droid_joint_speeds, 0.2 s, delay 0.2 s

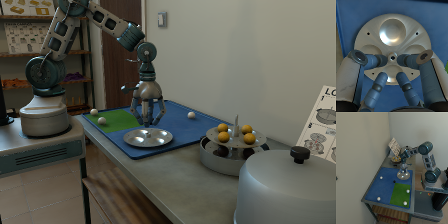R joints -72 104 20 111 0 48 -81, 418 -35 902, 0 0 -100, 66 75 0, 30, tips 0 -25 157, 25 0 158, 0 25 157, -25 0 157. Torso joints 582. Base. Camera -79 -905 1243, 54 79 -29, 83 -56 1

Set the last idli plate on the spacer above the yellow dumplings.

[0.03, 0.02, 0.20, 0.09, -0.06, -0.30, -0.05, 0.81, 0.000, 0.000, 0.000, 0.000, 0.000, 0.000, 0.000, 0.000, 0.000, 0.000, 0.000, 0.000, 0.000, 0.000, 0.000, 0.00]
